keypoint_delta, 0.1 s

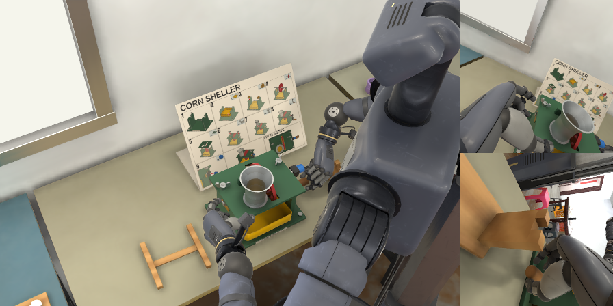R 244 1227 940, -62 77 -16, 25 0 -97, 17, tips 15 24 124, 15 70 125, 6 44 74, -10 40 66, -21 39 60. L 17 1030 699, 44 50 75, 86 1 -51, 54, tips 14 0 125, 15 -94 126, 6 -44 74, -10 -41 66, -21 -39 60. Base. Camera 2071, 1 76 65, 100 -1 0

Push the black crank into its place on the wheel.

R502500495501500496499500505t500500500i500500500m500500500r500500501l500500501 L500500500504500497496500502t500500500i500500500m500500500r500500500l500500500 B500500500
